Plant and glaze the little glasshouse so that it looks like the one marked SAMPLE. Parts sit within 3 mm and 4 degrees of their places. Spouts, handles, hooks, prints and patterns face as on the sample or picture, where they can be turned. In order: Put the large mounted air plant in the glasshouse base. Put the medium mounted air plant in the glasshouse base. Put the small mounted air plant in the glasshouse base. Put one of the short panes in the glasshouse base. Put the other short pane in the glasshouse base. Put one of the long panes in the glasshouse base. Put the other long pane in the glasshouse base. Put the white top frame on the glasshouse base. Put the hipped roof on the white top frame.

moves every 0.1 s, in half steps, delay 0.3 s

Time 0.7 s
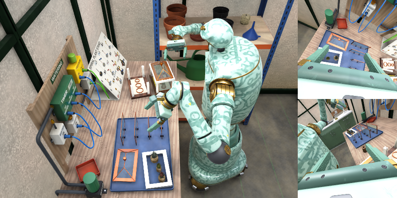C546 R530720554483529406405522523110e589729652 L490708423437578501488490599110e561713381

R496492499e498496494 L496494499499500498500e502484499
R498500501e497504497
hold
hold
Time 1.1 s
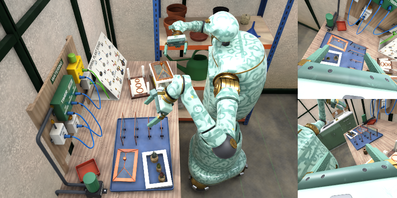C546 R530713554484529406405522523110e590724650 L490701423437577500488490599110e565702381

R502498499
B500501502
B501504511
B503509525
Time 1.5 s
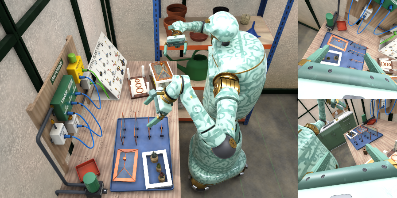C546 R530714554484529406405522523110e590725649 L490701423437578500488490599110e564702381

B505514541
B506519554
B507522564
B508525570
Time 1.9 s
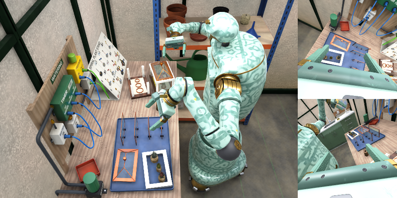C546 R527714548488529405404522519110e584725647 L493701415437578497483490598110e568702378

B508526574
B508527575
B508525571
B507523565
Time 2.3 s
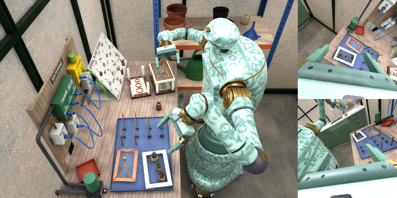C546 R518714522506529404402522500110e557725632 L510701385439578485465490593110e589702364

B506519555
B505515543
B503510528
L499498504 B502505513
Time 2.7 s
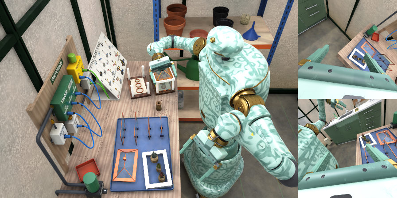C546 R513714493525529408404522481110e529725608 L533701357443578474447490584110e616702352

hold
hold
hold
hold
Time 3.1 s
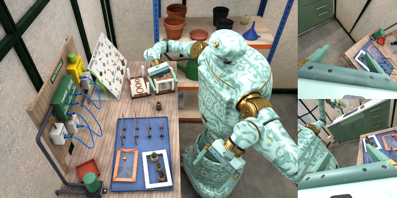C546 R514714483532529410406522474110e519725595 L543701349445578470441490580110e628702349

R499484498503502501460
R496470499505504503460
R491464499515508506465
R486468496524514509500
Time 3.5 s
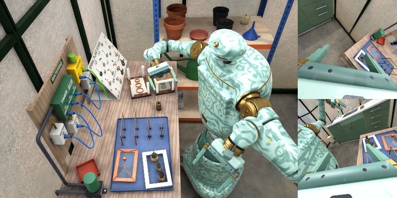C546 R513713483531529410406522474108e519725596 L542701349445578470441490580110e628702349

R480472496528520510500
R480476496530522509500
R480482492532520508500
R481494481533518506500
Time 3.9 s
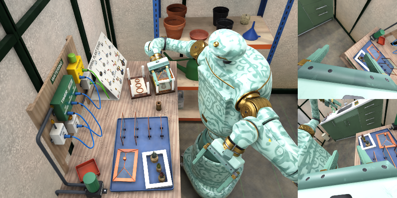C546 R511707483523541412403520485058e514719593 L542701349445578469441490580110e628701349

R481516456532516506500
R486538431530512507500
R492556416521504508500
R497566415515496506500
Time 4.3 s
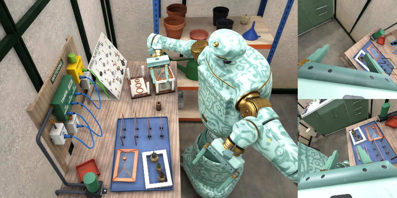C546 R507704480508561421401517503058e504710585 L542701349445578469441490580110e628701349

R499572414508494504500
R502574415504492505500
R502574415502492506500
R500576416502494506500
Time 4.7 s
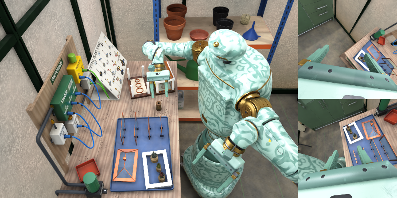C546 R505716462504573431401512507058e493708566 L542701349445578469441490580110e628701349

R496578417502500506500
R491580421502506506500
R483582428500514506500
R474584435501522508500
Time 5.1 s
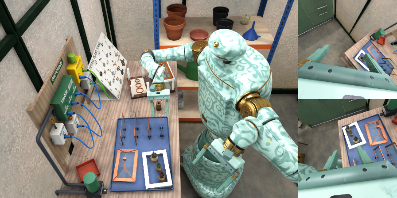C546 R504732444504575434400508503058e489715549 L542701349445578469441490580110e628701349

R470584447501526508500
R472584459501526508500
R483584474499518504500
R492578484501510502500
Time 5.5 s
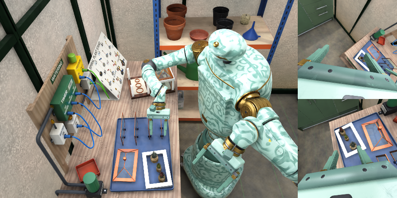C546 R499749429492576435401503515058e490722535 L542701349445578469441490580110e628701349

R497562490
R501546496
R500524500
R500508500
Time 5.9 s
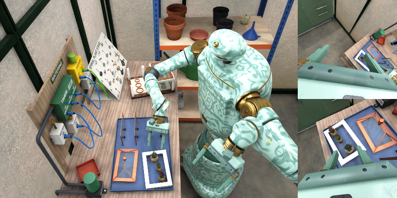C546 R496766424483576437404500527058e494731529 L542701349445578470441490580110e628701349

hold
hold
R498512494498500501500
R496526487
R494534481497502499500
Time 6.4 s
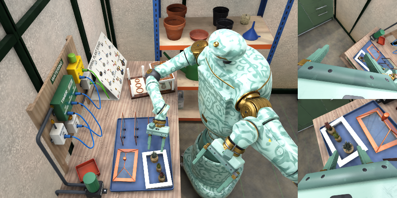C546 R495770423483576437404500527058e496734529 L542701349445578470441490580110e628702349

R493536479
R494532483
R498528486
R499516492
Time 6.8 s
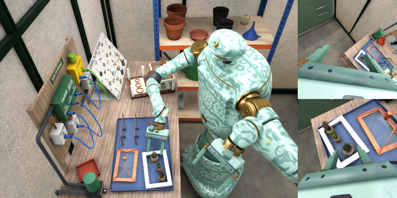C546 R494775421483575437404501527058e497737527 L542701349445578470441490580110e628702349

hold
hold
R501498502500500500497
R500498500500500500497
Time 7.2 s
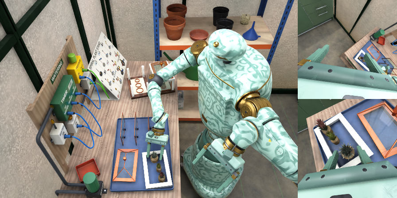C546 R494781418482575436404501528058e500740524 L542701349445578470441490580110e628702349

R500498500500500500497
hold
R501500502500500500497
hold
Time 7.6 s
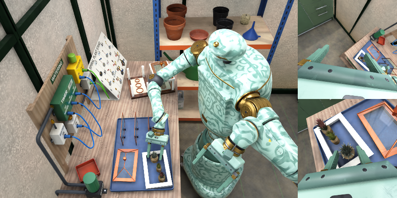C546 R494781418482575436404501528055e500740524 L542701349445578470441490580110e628702349

R500500500500500500497
R500498500
R502498499500500500497
hold
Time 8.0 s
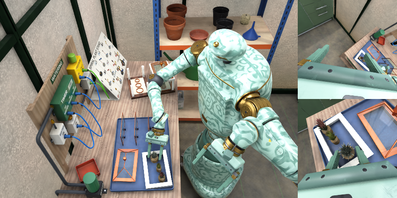C546 R494781418482575436404501528049e500740524 L542701349445578470441490580110e628702349

R501498502500500500497
hold
R500500500498500501497
hold
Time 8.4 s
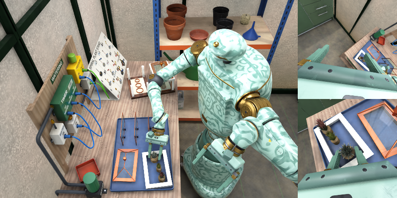C546 R494781418482575436404501528043e500740524 L542701349445578470441490580110e628702349

R500500500500500500497
R501498502502500499497
R501498502500500500497
R502498499500500500497
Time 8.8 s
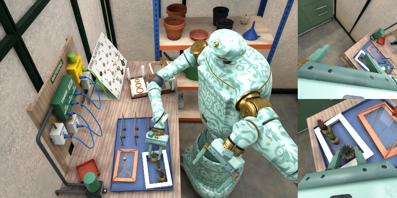C546 R494781418482575436404501528040e500740525 L542701349445578470441490580110e628702349

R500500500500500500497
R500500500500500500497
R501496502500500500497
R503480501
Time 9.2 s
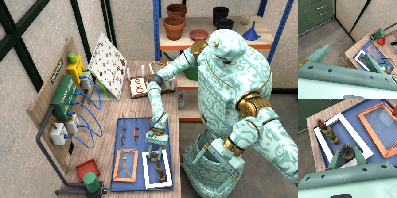C546 R494781418482575436404501528040e500740524 L542701349445578470441490580110e628702349

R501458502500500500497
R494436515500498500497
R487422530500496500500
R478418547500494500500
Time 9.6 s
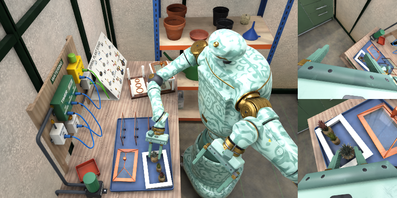C546 R494778418482575436404501528040e499739524 L542701349445578470441490580110e628702349

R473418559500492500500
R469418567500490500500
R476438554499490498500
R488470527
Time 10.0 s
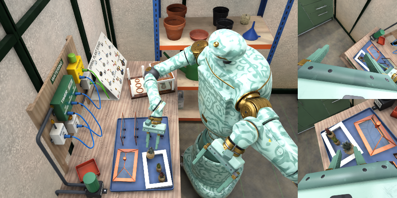C546 R490762425484575436403501525037e494731530 L542701349445578470441490580110e628702349

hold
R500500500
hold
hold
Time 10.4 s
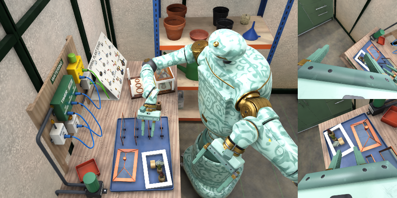C546 R487752434488575434402501519037e491724540 L542701349445578470441490580110e628702349

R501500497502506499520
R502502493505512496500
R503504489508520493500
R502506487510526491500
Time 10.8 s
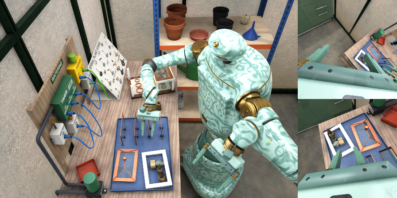C546 R486752434488575435402501520037e491724540 L542701349445578470441490580110e628702349

R501508485511532488500
R503510484511532488500
R505508484511534488500
R505508484510534486500e500480454
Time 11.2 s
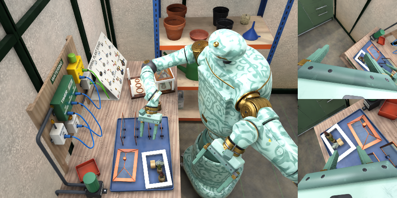C546 R487753431483579442406505535057e491723535 L542701349445578469441490580110e628701349

R505510484508532485500e500472456
R505510482508532485500e501470458
R505508482506532485500e503472459
R507508483506532485500
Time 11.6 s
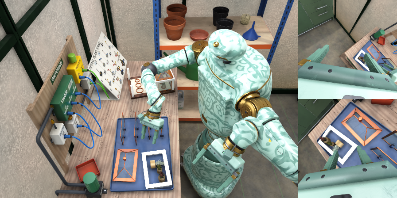C546 R488756427478585453419511557057e491720525 L542701349445578469441490580110e628701349

R507508483505532484500
R506510481503534482500e510494461
R506508481503534482500e510488465
R508508480501532483500e510492467
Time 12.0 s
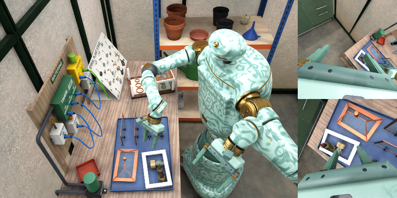C546 R489758423478590462436516575057e492715516 L542701349445578469441490580110e628701349

R508508479499532484500
R508510479499532484500
R508510479497532484500
R508512479496532482500
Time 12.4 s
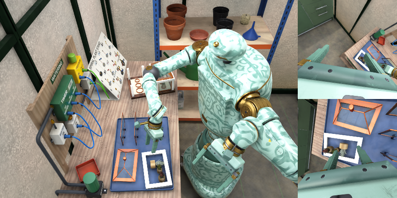C546 R490760419482593468458522588057e494713509 L542701349445578469441490580110e628701349

R508522479495530485500
R505530482496524487500e511514484
R504536486496514493500e508512491
R500532494
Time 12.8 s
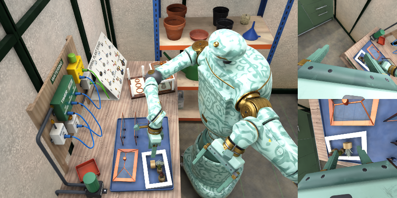C546 R491763414487595470483527595057e497716503 L542701349445578470441490580110e628701349

R501520497
R500506500
R500500500500500500500
hold
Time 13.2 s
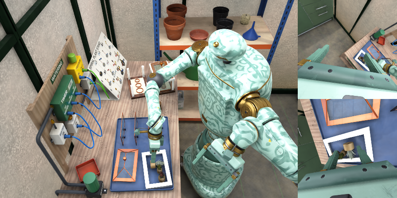C546 R492770412488595470493530595057e499719500 L542701349445578470441490580110e628702349

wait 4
R503498501
hold
R501498502
hold
hold
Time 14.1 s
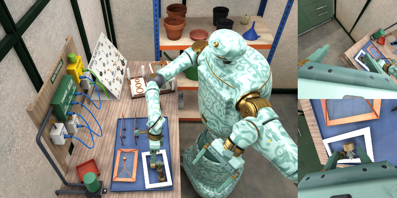C546 R492770412488595470493530595057e500720500 L542701349445578470441490580110e628702349

R499510498
R498522494
R499532492501500502500
R498532492
R498532492
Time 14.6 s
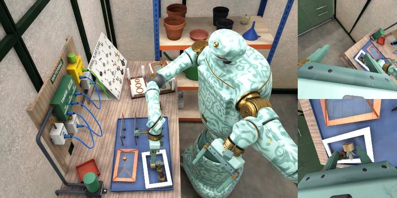C546 R492771411488595470493530595057e500720500 L542701349445578470441490580110e628702349

R498532494
R498528494
R499522496
R499512498
